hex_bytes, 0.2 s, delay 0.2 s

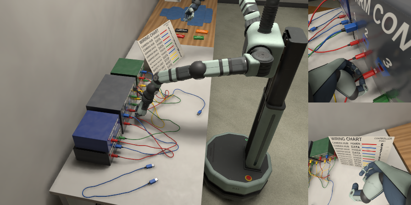R 223 711 1682, -10 53 -84, -55 68 49, 14, tips 14 20 91, 14 58 91, 6 36 62, -8 34 55. L -118 1028 1126, -45 73 51, 11 -53 84, 4, tips 14 -27 89, 15 -51 91, 6 -36 59, -8 -35 52. Base. Camera 1867, -1 65 76, 100 1 0

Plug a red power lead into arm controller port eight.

800800800800800800D1C800800800800800800800800800800800800800800800800800800CF07FD7F17FA8008008008007FF80D80180980F7FB800802
